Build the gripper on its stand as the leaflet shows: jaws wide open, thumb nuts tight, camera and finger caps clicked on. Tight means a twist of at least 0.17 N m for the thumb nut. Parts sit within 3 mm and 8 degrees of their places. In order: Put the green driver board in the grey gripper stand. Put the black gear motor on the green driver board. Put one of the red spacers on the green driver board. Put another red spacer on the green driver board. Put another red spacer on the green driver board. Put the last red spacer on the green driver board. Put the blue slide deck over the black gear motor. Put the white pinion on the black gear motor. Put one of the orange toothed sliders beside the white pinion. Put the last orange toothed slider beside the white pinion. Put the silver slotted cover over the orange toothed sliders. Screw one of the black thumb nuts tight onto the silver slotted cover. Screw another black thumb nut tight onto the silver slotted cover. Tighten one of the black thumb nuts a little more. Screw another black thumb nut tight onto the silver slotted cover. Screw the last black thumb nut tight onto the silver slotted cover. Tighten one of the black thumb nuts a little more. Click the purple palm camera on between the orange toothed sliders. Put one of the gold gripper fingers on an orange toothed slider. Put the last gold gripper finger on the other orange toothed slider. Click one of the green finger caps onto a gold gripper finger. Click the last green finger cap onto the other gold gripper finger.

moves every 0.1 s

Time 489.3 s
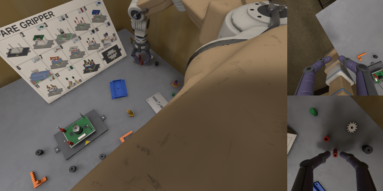C560 R495648392500600500597500474023t500480646i500520647e528544362 L382601193500600500478500597019t500518646i500483646e393517143 E446560

Rt500504500i500495500
Rt500504500i500495500
Rt500504500i500495500
Rt500504500i500495500
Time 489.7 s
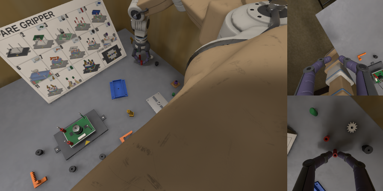C560 R495648392500600500597500474011t500486646i500513647e528544362 L382601193500600500478500597019t500518646i500483646e393517144 E446560

Rt500504500i500495500
Rt500504498i500493497
Rt500508496i500487493
Rt500511494i500481490
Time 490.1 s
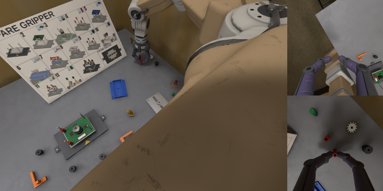C560 R495648392500600500597500474008t500487646i500511646e528544362 L382601193500600500478500597019t500518646i500483646e393517144 E446560

Rt500512495i500483492
Rt500512495i500483492
Ri500482492
Rt500512495
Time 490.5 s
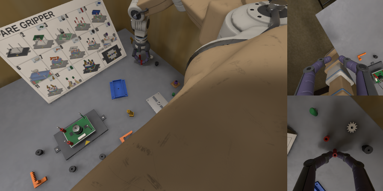C560 R495648392500600500597500474006t500488645i500511646e528544362 L382601193500600500478500597019t500518646i500483646e393517144 E446560

Ri500481491
R500492497t500513494
R498481493
R492476482
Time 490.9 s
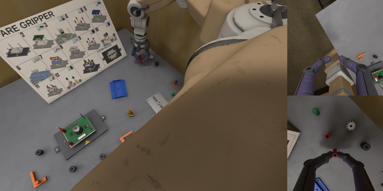C560 R494643390500600500597500474006t500488645i500511646e529542362 L382601193500600500478500597019t500518646i500483646e393517143 E446560

R484480466500501500500
R478486456 L501499499
R476488452500501500500
R477488452500502500500
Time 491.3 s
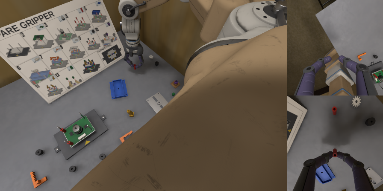C560 R485638373500600501596501473006t500488645i500511646e530539363 L382601193500600500478500597019t500518646i500483646e393517144 E446560

R477487452
R476487452499501500500
R476488452e470496495
R476488451499501500500e467496493
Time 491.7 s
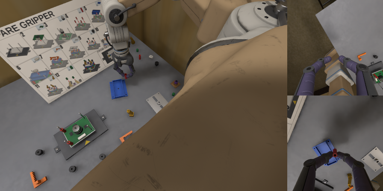C560 R475633353500600501596501471006t500488645i500511646e523537361 L382600193500600500478500597019t500518646i500483646e393517144 E446560

R477488452499502500500e467496491
R476488451499502500500
R476488452
R477488453499501500500e461493482
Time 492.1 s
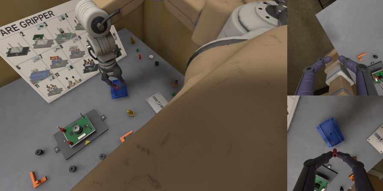C560 R465628333500600501595500469006t500488645i500511646e509535357 L382600193500600500478500597019t500518646i500483646e393517144 E446560

R476488451499501500500e458488477
R477488452500502500500
R477488453e461490471
R477488453499501500500e463488466
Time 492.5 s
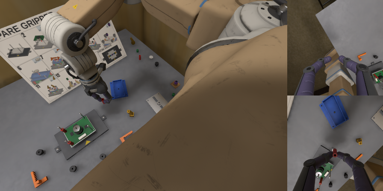C560 R455624313500600501594500467006t500488645i500511646e492531346 L382601193500600500478500597019t500518646i500483646e393517144 E446560

R477487452499501500500e465488464
R478488455e469485462
R480489458499501500500e473487462
R484493468
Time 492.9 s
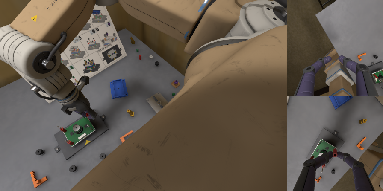C560 R445619295501600500594499466006t500488645i500511646e479525331 L382601194500600500478500597019t500518646i500483646e393518144 E446560

R490499478
R496503488500501501500
R499502495
hold
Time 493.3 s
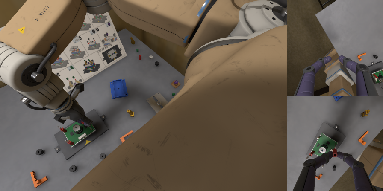C560 R443621291500600500594500465006t500488645i500511646e475526326 L382601194500600500478500597019t500518646i500483646e393517144 E446560

hold
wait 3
R502499502
hold
hold
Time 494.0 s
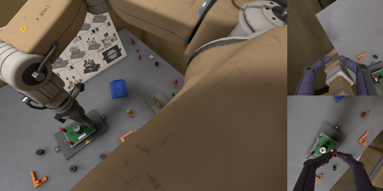C560 R443621291500600500594500465006t500488645i500511646e475526326 L382601194500600500478500597019t500518646i500483646e393517144 E446560

hold
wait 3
R502503499499500499500
R502507498499500498500
R501506498
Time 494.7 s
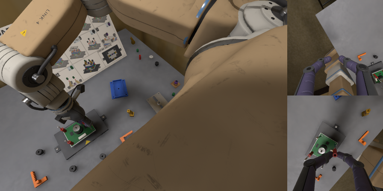C560 R443623290502600499594498465006t500488645i500511646e475527326 L382601194500600500478500597019t500518646i500483646e393517144 E446560

hold
R502499500
hold
hold
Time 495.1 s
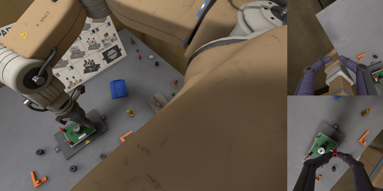C560 R443623290502600499594498465006t500488645i500511646e475528325 L382601194500600500478500597019t500518646i500483646e393517144 E446560

R501501500
R501503500
R502504500
R502504501
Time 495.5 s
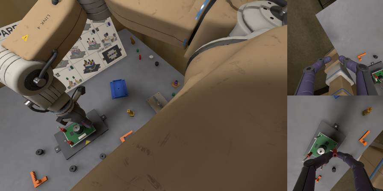C560 R443624290502600499594498465006t500488645i500511646e474529325 L382601194500600500478500597019t500518646i500483646e393517144 E446560

R502499500
R502498501
hold
hold
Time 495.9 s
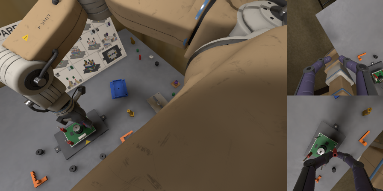C560 R443624290502600499594498465006t500488645i500511646e475529325 L382601194500600500478500597019t500518646i500483646e393517144 E446560

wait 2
Rt500512495i500482492
R501497500499500500500t500506498i500491497
R501496500498500499500t500505499i500493498
R501497500t500505498i500492497
